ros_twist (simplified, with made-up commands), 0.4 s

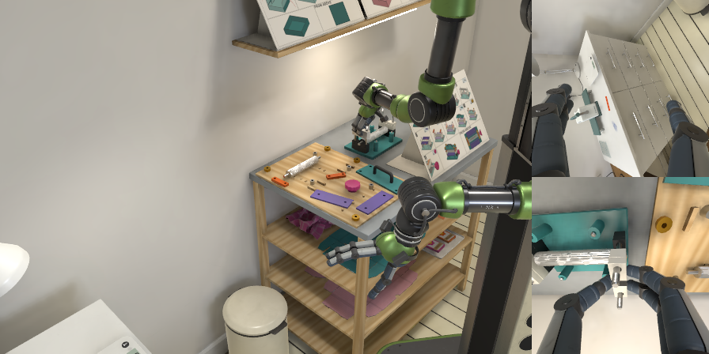R 161 -686 107, 15 -31 -94, 79 61 -7, 11, tips 0 -14 144, 12 15 146, -12 14 146. L 417 191 197, 76 -7 -65, -64 6 -76, 126, tips 0 75 145, 12 -74 147, -12 -74 147. Base. Camera 657 1027 996, -6 -85 -52, -99 10 -6

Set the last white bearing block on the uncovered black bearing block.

right_twist: {linear: {x: -0.002, y: -0.002, z: -0.045}, angular: {x: 0.00, y: 0.00, z: 0.00}}
right_gripper: {position: 0.000}
right_thumb: {thumb_x: 0.000, thumb_y: 0.000, thumb_z: 0.000}
right_index: {index_x: 0.000, index_y: 0.000, index_z: 0.000}
right_middle: {middle_x: 0.000, middle_y: 0.000, middle_z: 0.000}
left_twist: {linear: {x: 0.000, y: -0.001, z: 0.000}, angular: {x: 0.00, y: 0.00, z: 0.00}}
left_gripper: {position: 0.126}
left_thumb: {thumb_x: 0.000, thumb_y: 0.000, thumb_z: 0.000}
left_index: {index_x: 0.000, index_y: 0.000, index_z: 0.000}
left_middle: {middle_x: 0.000, middle_y: 0.000, middle_z: 0.000}
cmd_vel: {linear: {x: 0.000, y: 0.000}, angular: {z: 0.000}}
